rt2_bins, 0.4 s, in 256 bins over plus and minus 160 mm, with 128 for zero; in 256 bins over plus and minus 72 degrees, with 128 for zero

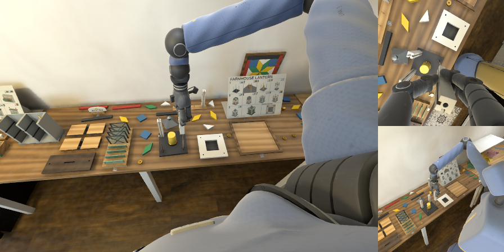R 627 -222 304, -6 2 -100, -100 -5 6, 7, tips 0 -16 176, 15 6 178, -15 22 178. Base. Camera 128 -38 889, 58 -26 -77, -40 -91 0

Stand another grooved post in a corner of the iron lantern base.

0 128 127 128 130 127 128 255 128 128 128 128 128 128 128 128 128 128 128 128
